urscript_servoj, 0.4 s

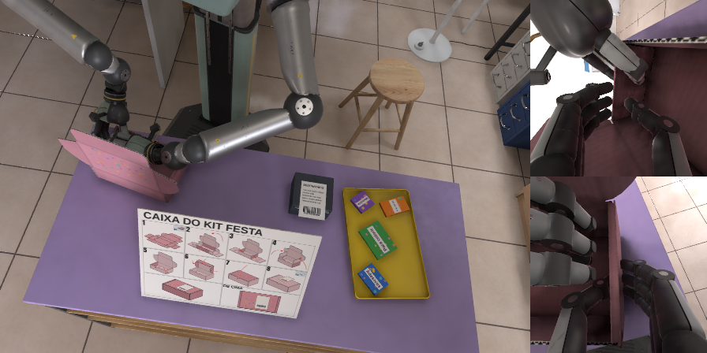R joints 83 27 -119 116 -48 -56 -108, 511 -75 856, 60 10 -79, 9 -99 -6, 4, tips 0 -11 143, 23 10 146, 0 10 145, -23 11 145. L joints 57 39 -85 91 -26 17 48, 536 -36 904, 8 -89 -45, -4 45 -89, 17, tips 0 18 145, 23 -17 146, 0 -17 146, -23 -17 146. Torso joints 786. Base. Camera 907 506 1899, -44 -10 -89, -41 91 10
servoj([1.4409, 0.4773, -2.0783, 2.0251, -0.8339, -0.9694, -1.8927]) # right
rq_move(247) # right
set_thumb([0.000, -0.011, 0.143]) # right
set_index([0.023, 0.010, 0.146]) # right
set_middle([0.000, 0.010, 0.145]) # right
set_ring([-0.023, 0.011, 0.145]) # right
servoj([0.9961, 0.6802, -1.4849, 1.5909, -0.4480, 0.3016, 0.8458]) # left
rq_move(221) # left
set_thumb([0.000, 0.018, 0.145]) # left
set_index([0.023, -0.017, 0.146]) # left
set_middle([0.000, -0.017, 0.146]) # left
set_ring([-0.023, -0.017, 0.146]) # left
set_torso([0.786])
set_base([0.000, 0.000, 0.0000])

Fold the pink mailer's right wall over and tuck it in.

servoj([1.4414, 0.4792, -2.0809, 2.0237, -0.8257, -0.9664, -1.8994]) # right
rq_move(255) # right
set_thumb([0.000, 0.009, 0.132]) # right
set_index([0.023, -0.002, 0.141]) # right
set_middle([0.000, 0.000, 0.141]) # right
set_ring([-0.023, 0.001, 0.141]) # right
servoj([0.9687, 0.6579, -1.4768, 1.5487, -0.4126, 0.3570, 0.8188]) # left
rq_move(219) # left
set_base([0.000, 0.000, -0.0001])
